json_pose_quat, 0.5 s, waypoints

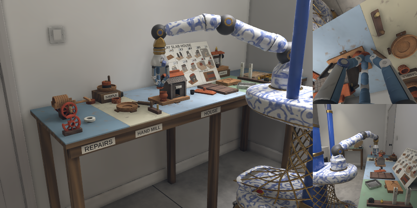R 435 508 119, 0 1 -100, 81 59 1, 0, tips 0 -9 147, 6 4 147, -7 3 146. Base. Camera -685 1348 442, 77 -56 -29, -60 -80 -3
{"arm": {"position": [0.435, 0.508, 0.119], "rotation": [0.001, -0.454, -0.891, -0.004], "gripper": 0.000, "thumb": [0.000, -0.009, 0.147], "index": [0.006, 0.004, 0.147], "middle": [-0.007, 0.003, 0.146]}, "base": [0.000, 0.000, 0.000]}

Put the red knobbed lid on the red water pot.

{"arm": {"position": [0.460, 0.473, 0.110], "rotation": [-0.003, -0.365, -0.931, -0.001], "thumb": [0.000, 0.003, 0.142], "index": [-0.003, -0.004, 0.141], "middle": [0.003, -0.003, 0.140]}}
